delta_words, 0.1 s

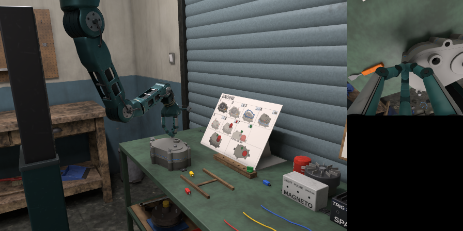R -27 413 1330, 0 100 0, -45 0 -89, 0, tips 0 -7 152, 6 3 153, -6 3 152. Base. Camera 520, -1 24 97, 100 5 0

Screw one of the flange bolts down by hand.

R up 1 tipaway 0 open 11t500516491i480488486m519489487 B500500500
